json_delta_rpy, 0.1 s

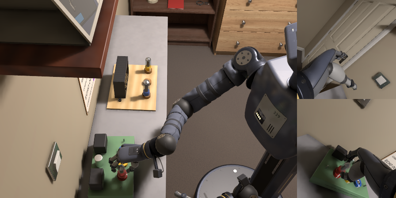R 653 -85 118, 29 -11 -95, 88 -37 31, 37, tips 15 21 125, 24 73 125, 6 73 126, -10 41 65, -22 39 59. L 575 201 315, 84 -54 -2, -53 -84 -13, 96, tips 15 12 123, 21 -106 124, 4 -106 125, -13 -107 122, -28 -104 102. Camera 760 470 1156, -24 -61 -75, -94 35 0

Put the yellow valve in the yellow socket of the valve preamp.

{"right": {"position": {"x": 0.5, "y": -0.8, "z": 9.2}}}
